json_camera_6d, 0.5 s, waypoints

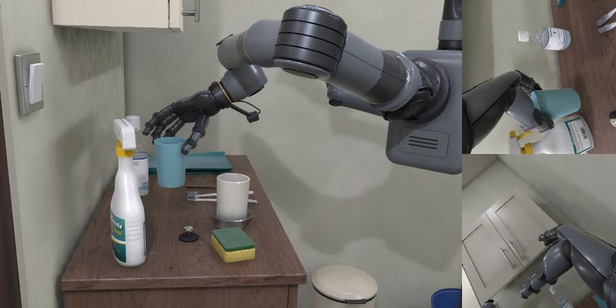R 182 -323 1352, -56 1 -83, -68 -58 45, 96, tips 17 -13 122, 29 106 124, 6 107 125, -18 107 121. L -128 -22 989, -47 80 -36, 77 18 -61, 64, tips 20 -7 124, 27 -87 127, 6 -88 126, -18 -104 121. Camera 422, 3 -97 -25
{"right": {"position": [0.182, -0.323, 1.352], "rotation": [0.474, -0.813, -0.338, -0.676, -0.582, 0.451], "gripper": 0.096, "thumb": [0.017, -0.013, 0.122], "index": [0.029, 0.106, 0.124], "middle": [0.006, 0.107, 0.125], "ring": [-0.018, 0.107, 0.121]}, "left": {"position": [-0.128, -0.022, 0.989], "rotation": [0.423, 0.570, 0.705, 0.773, 0.179, -0.609], "gripper": 0.064, "thumb": [0.020, -0.007, 0.124], "index": [0.027, -0.087, 0.127], "middle": [0.006, -0.088, 0.126], "ring": [-0.018, -0.104, 0.121]}}

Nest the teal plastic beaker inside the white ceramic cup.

{"right": {"position": [0.182, -0.323, 1.352], "rotation": [0.474, -0.813, -0.339, -0.676, -0.582, 0.452], "gripper": 0.096, "thumb": [0.017, -0.013, 0.122], "index": [0.029, 0.106, 0.124], "middle": [0.006, 0.107, 0.125], "ring": [-0.018, 0.107, 0.121]}, "left": {"position": [0.002, -0.046, 0.996], "rotation": [0.440, 0.582, 0.684, 0.755, 0.172, -0.632], "gripper": 0.049, "thumb": [0.020, -0.014, 0.125], "index": [0.026, -0.083, 0.127], "middle": [0.006, -0.084, 0.126], "ring": [-0.017, -0.104, 0.121]}}
